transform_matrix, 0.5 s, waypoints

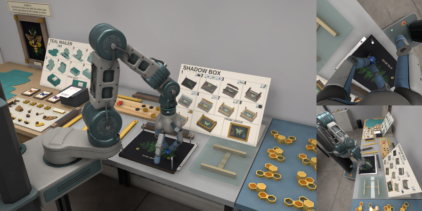R 389 -223 79, 0 1 -100, -25 97 1, 3, tips 0 -11 157, 98 0 156, 0 12 157, -98 0 156. Base. Camera -376 -940 846, 62 62 -48, 69 -72 -4
matrix: -0.967 -0.254 0.001 0.389 -0.254 0.967 0.009 -0.223 -0.003 0.008 -1.000 0.079; gripper: 0.003; thumb: 0.000 -0.011 0.157; index: 0.098 0.000 0.156; middle: 0.000 0.012 0.157; ring: -0.098 0.000 0.156
base: 0.000 0.000 0.000

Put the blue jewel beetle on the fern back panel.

matrix: -0.967 -0.256 0.002 0.389 -0.256 0.967 0.004 -0.223 -0.003 0.003 -1.000 0.063; gripper: 0.000; thumb: 0.000 -0.008 0.156; index: 0.101 0.000 0.154; middle: 0.000 0.007 0.155; ring: -0.101 0.000 0.154
base: 0.000 0.000 0.001
